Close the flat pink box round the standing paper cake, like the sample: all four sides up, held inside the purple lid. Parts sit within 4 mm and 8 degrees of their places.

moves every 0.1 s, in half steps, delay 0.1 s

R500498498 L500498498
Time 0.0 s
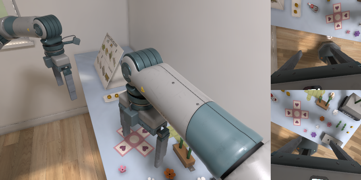C536 R506608324500600500566500425128e543555249 L428606394500600500566500425128e352552430

R500494498 L500494498
R500482498e500486502 L500482498e504484501
R498464498e500468502 L498462498e502466502
R498444498e500448502 L498442498e502448500
R497430496e498440502 L497428496e504440499
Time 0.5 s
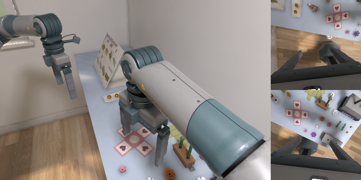C536 R506606325500600500566500425128e542553250 L428604395500600500566500425128e352550430

R497430496e498440502 L497432496e504440499
R500434498e500442502 L500434498e504442499
R500440498e500444502 L500440498e504444501
R500442498e500444502 L500440498e504442501
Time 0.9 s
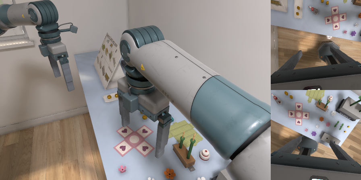C536 R506595324500600500566500425128e542541250 L428592394500600500566500425128e352538430

R500442498e500444502 L500442498e504442501
R497448496e502448502 L499448496e502446502
R499462496e502462502 L499464496e502458502
Re502480502
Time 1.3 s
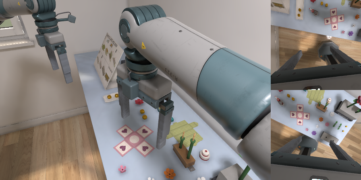C536 R506587325500600500566500425128e542534250 L428585394500600500566500425128e352532430

R500492498
hold
hold
L498496498
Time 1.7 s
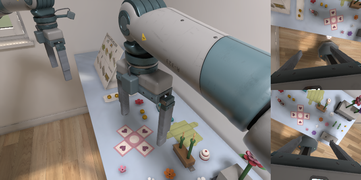C536 R506585325500600500566500425128e543532250 L428583394500600500566500425128e352528430

hold
hold
B500502498
B499506492
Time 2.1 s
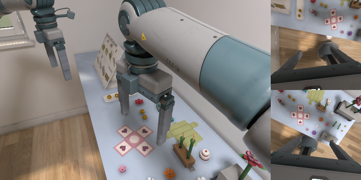C536 R506585324500600500566500425128e543532250 L428583394500600500566500425128e352528430

B499512484
B499519476
B499525468
B498531460
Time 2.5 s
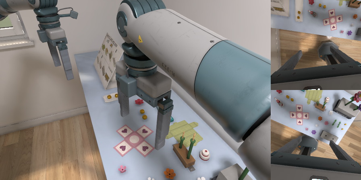C536 R504585321500600500561500421128e536532245 L431582396500600500561500420128e357528437

B498537452
B498543446
B498547439
B499551434
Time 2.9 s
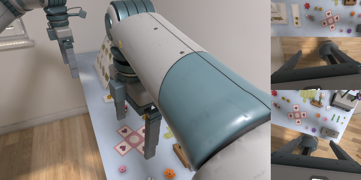C536 R500585316500600500550500413128e524532237 L437582400500600500550500413128e367528448

B499555428
B499559424
B499562420
B499564418
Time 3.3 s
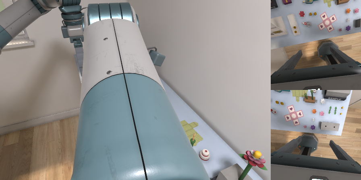C536 R492585310500600500531500405128e500532227 L448583405500600500530500405128e389528465

B499565415
B499566413
B499567413
B499568413
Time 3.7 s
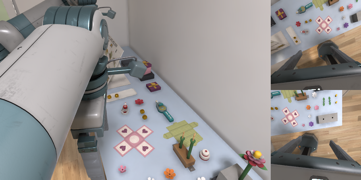C536 R481584304500600500506500400128e469532222 L462582407500600500506500400128e419528480

B499567414
B499565415
B499563418
B499561422
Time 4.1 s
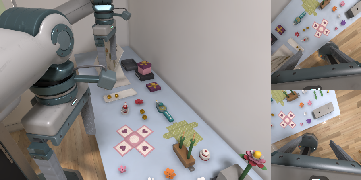C536 R469584301500600500481500402128e437532225 L476583406500600500481500402128e453528487

B499557426
B499553431
B499549436
B498545442
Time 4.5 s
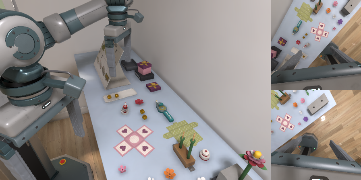C536 R459584301500600500461500408128e410532234 L488583402500600500461500408128e483528486

B498540448
B498535455
B499529462
B499523470
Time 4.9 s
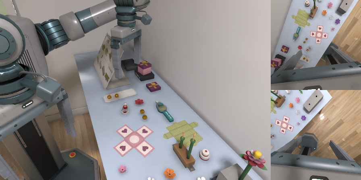C536 R452584303500600500448500414128e393532243 L495583398500600500448500414128e503528481

B499516479
B499510487
hold
hold
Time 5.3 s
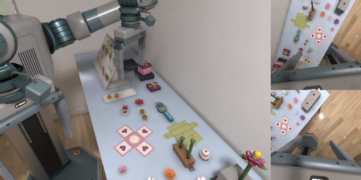C536 R449585303500600500444500417128e386532248 L498583396500600500443500418128e512528478

hold
hold
hold
R501502506500498498489 L498504498500500500492
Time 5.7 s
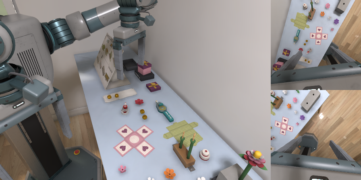C536 R449585303500600500444500417128e386532248 L497582396500600500443500418128e512528478

R515520524501488490500 L491536477500504500500
R530542544502476482488 L482572454500508500492
R545562561502466473500 L475606439500512500500
R552570570502460471489 L473622435500514500492e532546425
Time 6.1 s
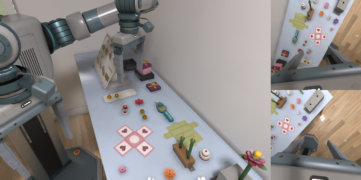C536 R452588307505600500450503414105e387533249 L496589392500600500442500419113e514530476

R555572575502458469500 L471632447500514500500e529554433
R555570577502458467488 L469636464498514500492e523560446
R553570580504458467500 L465640483498514498500e521572463
R553570580504458467489 L466640499498516498492e517578479
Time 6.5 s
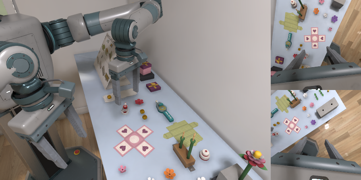C536 R461600318521598504471510405082e394542249 L492609384500600501436500423097e519537465

R553570580504458467500 L466638517498516500500e511580494
R553570578504460467488 L468636533498514500492e503582510
R553568580504460467500e532576512 L469632551498514500500e500582530
R553568580502460467489 L468630563500514500500
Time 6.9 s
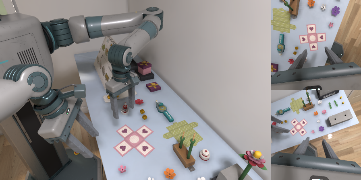C536 R470611330535593512495514401059e399552251 L488631386500600500430500429081e521549463

R551566580502458467500 L476628558500512500500
R551568580502458467488 L480628545
R551570580504458467500 L487602526
R551568578504458467488 L492568513500502500497
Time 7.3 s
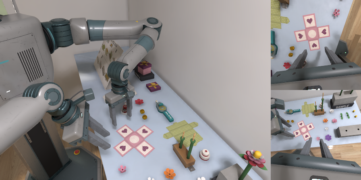C536 R478621342546586522519514403036e404564254 L484651395500600500426500433081e520562468

R549568578504458467500 L497534505
R547568578502458467489
R547568580502460467500
R547568580502460467487
